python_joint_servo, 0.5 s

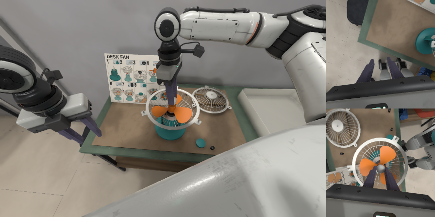R joints 101 39 -93 103 101 -98 -163, 430 -182 242, -8 -9 -99, -74 67 0, 30. L joints 111 42 -107 118 102 -81 -103, 387 156 221, 0 0 -100, 7 -100 0, 49. Torso joints 378. Base. Head -21 51. Camera 141 -27 581, 58 -22 -78, -36 -93 0
right.servo_j([1.757, 0.674, -1.627, 1.794, 1.755, -1.713, -2.852])
right.gripper.move(0.030)
left.servo_j([1.932, 0.730, -1.860, 2.057, 1.787, -1.411, -1.800])
left.gripper.move(0.049)
torso.move(0.378)
base.move(0.000, 0.000, 0.000)
head.move(-0.367, 0.895)

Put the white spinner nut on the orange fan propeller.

right.servo_j([1.738, 0.678, -1.634, 1.801, 1.737, -1.697, -2.851])
right.gripper.move(0.000)
